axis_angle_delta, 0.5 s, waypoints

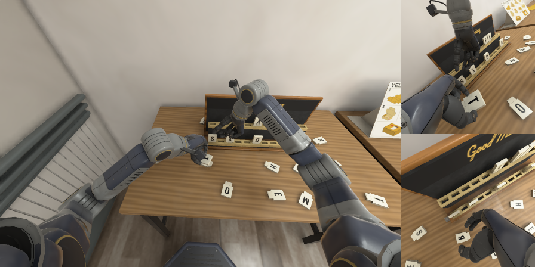R 547 -56 971, -11 71 -70, 41 -61 -68, 42, tips 15 18 124, 24 75 126, 6 75 126, -10 40 66, -21 39 60. L 437 12 947, 0 -25 -97, -91 41 -11, 23, tips 15 -21 124, 15 -72 125, 7 -45 63, -10 -43 56, -22 -41 51. Base. Camera 114 4 1418, 69 3 -72, 4 -100 0

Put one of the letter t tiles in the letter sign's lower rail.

right position: -3.3 -0.7 3.4; rotation: 0.52 0.61 -0.60 15.5; gripper: 4.2; thumb: 0.0 0.0 0.0; index: 0.0 0.0 0.0; little: 0.0 0.0 -0.1
left position: 6.0 -2.2 4.1; rotation: -0.18 0.04 0.98 31.2; gripper: 0.7; thumb: 0.1 -1.7 -0.4; index: 0.2 1.6 -0.4; middle: 0.0 0.0 0.0; ring: 0.0 0.0 0.0; little: 0.1 0.0 0.0
base: 0.0 0.0 0.0
